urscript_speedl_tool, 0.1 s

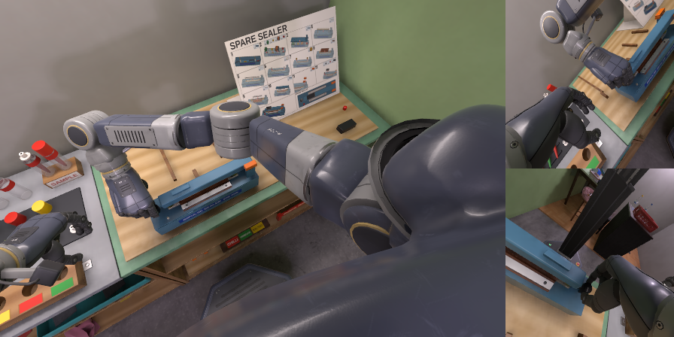R -258 579 214, 0 100 0, 50 0 -87, 9, tips 15 30 124, 15 63 125, 7 45 62, -10 43 56, -22 42 51. L -357 495 107, 1 100 0, 14 0 -99, 38, tips 15 -21 124, 24 -74 125, 6 -73 125, -10 -40 66, -21 -39 59. Base. Head -30 60. Camera 681, 0 87 50, 100 0 0

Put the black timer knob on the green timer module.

speedl(in_tool([0.004, -0.001, 0.014, -0.02, -0.06, -0.04]), a=5) # right
rq_move(255) # right
set_thumb([0.000, 0.000, 0.000]) # right
set_index([0.000, 0.000, 0.000]) # right
set_middle([0.000, 0.000, 0.000]) # right
set_ring([0.000, 0.000, 0.000]) # right
set_little([0.000, 0.000, 0.000]) # right
speedl(in_tool([0.000, 0.000, 0.000, 0.00, 0.00, 0.00]), a=5) # left
rq_move(155) # left
set_thumb([0.000, 0.000, 0.000]) # left
set_index([0.000, 0.000, 0.000]) # left
set_middle([0.000, 0.000, 0.000]) # left
set_ring([0.000, 0.000, 0.000]) # left
set_little([0.000, 0.000, 0.000]) # left
set_base([0.000, 0.000, 0.00])
set_head([0.00, 0.00])
